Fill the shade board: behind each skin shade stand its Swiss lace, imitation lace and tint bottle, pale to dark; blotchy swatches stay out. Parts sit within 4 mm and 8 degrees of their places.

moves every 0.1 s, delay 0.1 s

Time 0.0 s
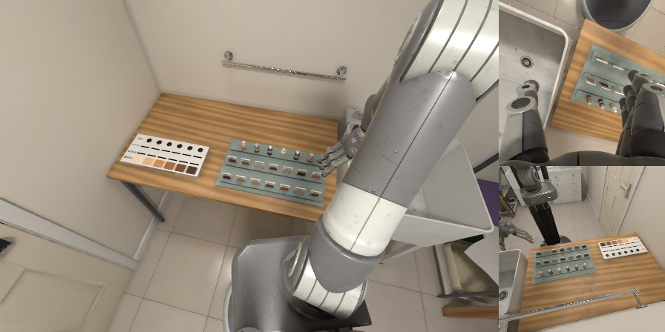C557 R593679368500600500400500492152t500408676i530590678m500590678r470590678e558535313

hold
Ri500503499r500503499
Ri500513494r500513494
Ri500520490r500520490
Ri500528482r500528482
Ri500522485r500522485
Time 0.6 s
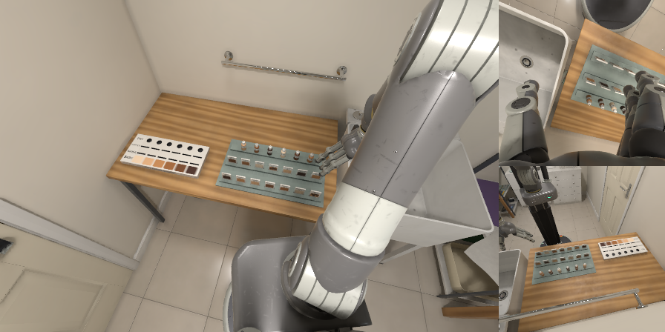C557 R593679368500600500400500492152t500408676i530609669m500590678r470609669e558535313

Ri500515489r500515489
Ri500508494r500508494
hold
hold
R500502500
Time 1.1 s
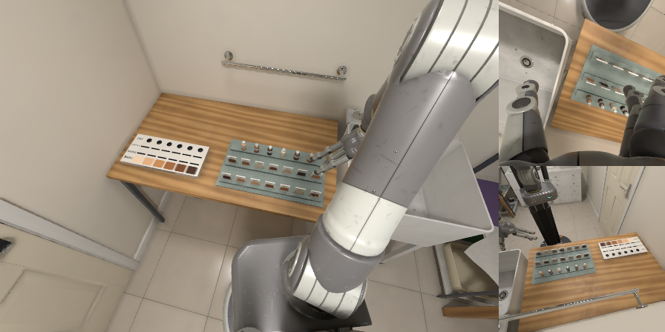C557 R593679368500600500400500492152t500407676i530624658m500590678r470624658e558535313

R500509500e500509500
R500517500e500518499
R500523500e500523500
R500526500e501523503
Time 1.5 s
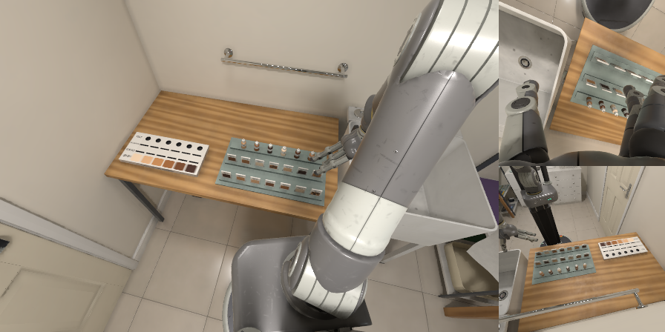C557 R593679368500600500400500492152t500407676i530624658m500590678r470624658e558536313

R500524500e501522502
R500521500e500521500
R500520500e500521499
R500518500e499519498
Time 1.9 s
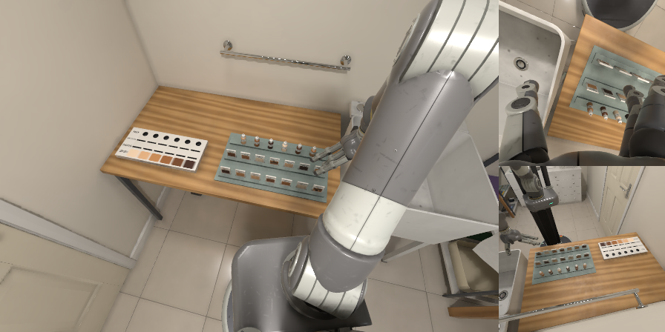C557 R593680368500600500400500492152t500407676i530624658m500590678r470624658e559536314

R500511500e498514496
hold
hold
hold
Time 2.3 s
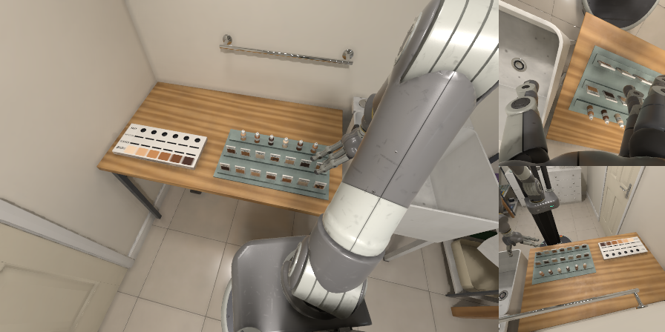C557 R593679368500600500400500492152t500407676i530624658m500590678r470624658e558535313

hold
hold
B500500502
B500500507
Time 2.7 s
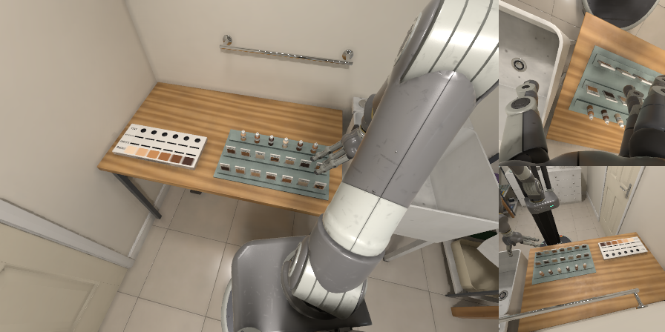C557 R593679368500600500400500492152t500407676i530624658m500590678r470624658e558535313

B500500515
B500500524
R499500500 B500500532
B500500540
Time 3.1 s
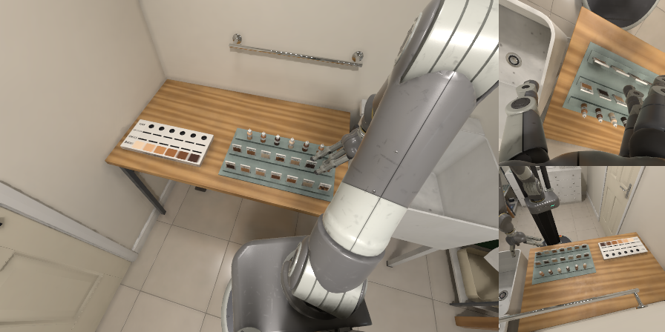C557 R592679368500600500400500492152t500407676i530624658m500590678r470624658e558535313

R499500500 B500500547
B500500554
B500500560
B499500566
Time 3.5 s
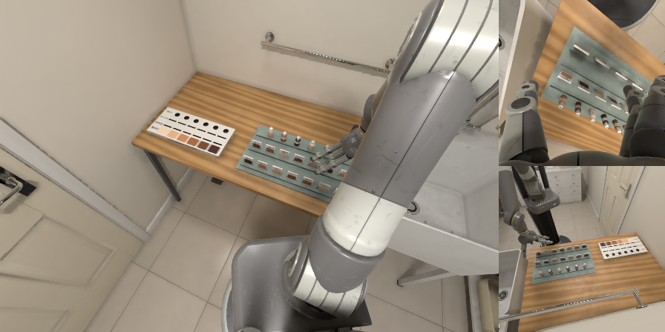C557 R592679368500600500400500492152t500407676i530624658m500590678r470624658e558535313

R499500500 B499500570
B500500574
B500500577
R500500501 B500500580
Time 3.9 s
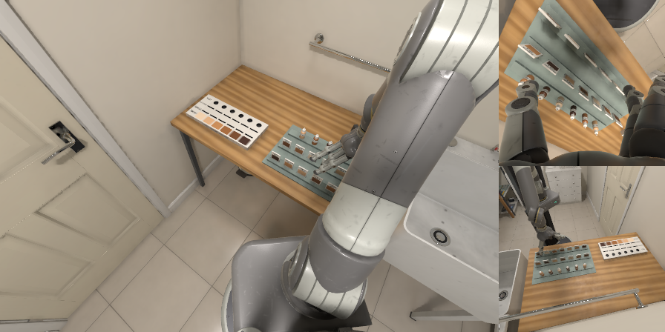C557 R592679368500600500400500492152t500407676i530624658m500590678r470624658e558535313

B500500581
B500500581
B500500580
B500500579
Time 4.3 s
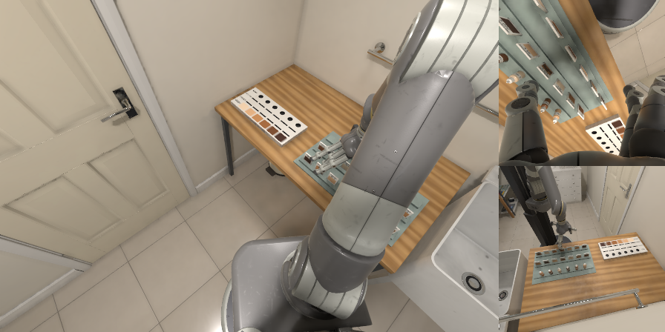C557 R592679369500600500400500492152t500407676i530624658m500590678r470624658e558535313

B499500577
B499500574
B500500570
B500500564
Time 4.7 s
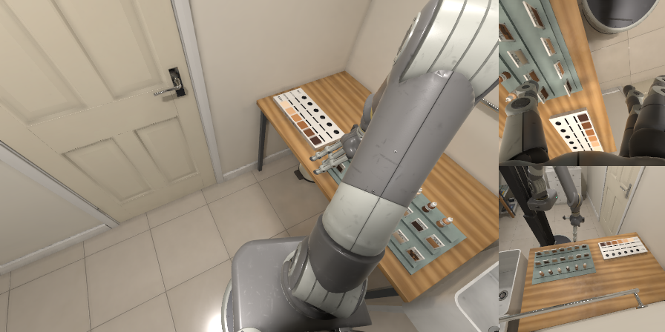C557 R592679369500600500400500492152t500407676i530624658m500590678r470624658e558535313

B500500559
B500500553
R501500499 B500500546
B500500538
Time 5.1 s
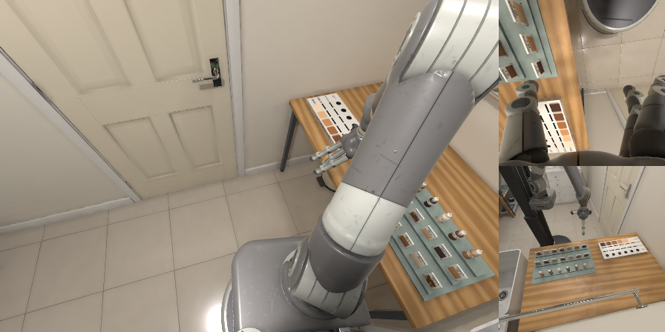C557 R592679368500600500400500492152t500407676i530624658m500590678r470624658e558535313

B500500531
B500500523
B500500515
R501500500
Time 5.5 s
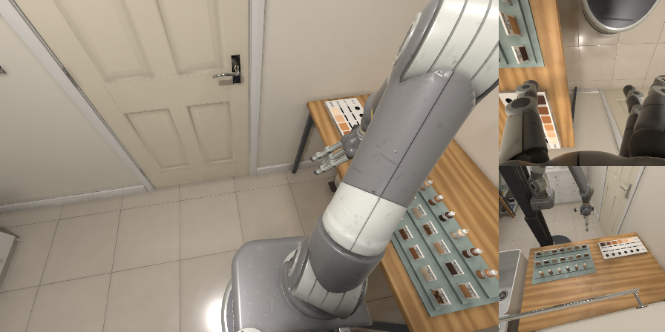C557 R592679368500600500400500492152t500407676i530624658m500590678r470624658e558535313

B506500501
B518500500
B531500501
B542500502
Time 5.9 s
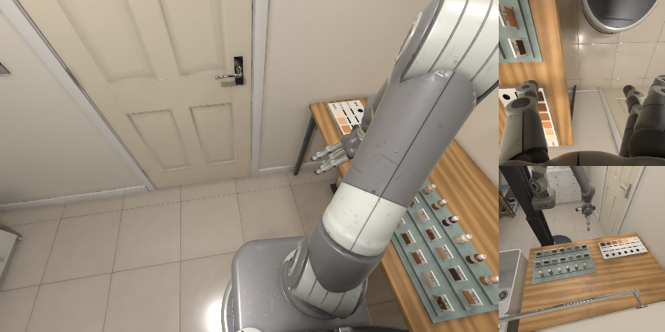C557 R593679369500600500400500492152t500407676i530624658m500590678r470624658e558535313

B551500502
R500500500 B558500503
B561500503
B561500503
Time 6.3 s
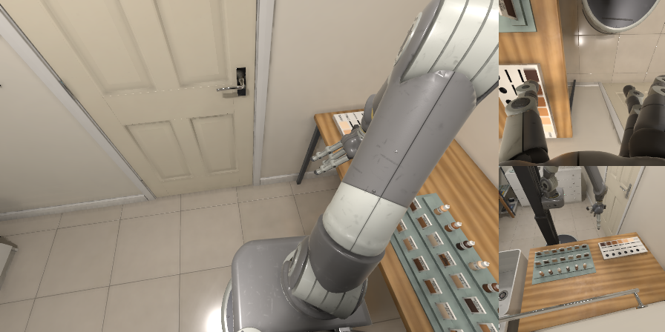C557 R593679368500600500400500492152t500407676i530624658m500590678r470624658e558535313

B557500503
B549500504
B540500503
B529500502
